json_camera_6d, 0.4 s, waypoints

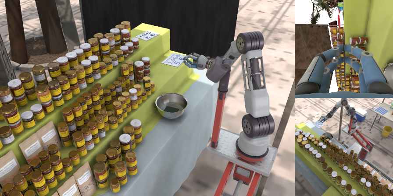R 261 -263 1922, -85 -29 44, 4 80 59, 0, tips 18 -6 146, 18 7 146, -18 7 146, -18 -6 147. Base. Camera 1313, -3 -80 -60
{"arm": {"position": [0.261, -0.263, 1.922], "rotation": [0.521, -0.523, 0.675, 0.036, 0.803, 0.595], "gripper": 0.000, "thumb": [0.018, -0.006, 0.146], "index": [0.018, 0.007, 0.146], "middle": [-0.018, 0.007, 0.146], "ring": [-0.018, -0.006, 0.147]}, "base": [0.000, 0.000, 0.000]}

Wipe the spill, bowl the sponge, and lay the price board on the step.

{"arm": {"position": [0.261, -0.263, 1.922], "rotation": [0.521, -0.522, 0.675, 0.034, 0.803, 0.595], "gripper": 0.000, "thumb": [0.018, 0.013, 0.135], "index": [0.018, -0.019, 0.130], "middle": [-0.018, -0.019, 0.130], "ring": [-0.018, 0.023, 0.129]}, "base": [0.067, 0.000, 0.002]}
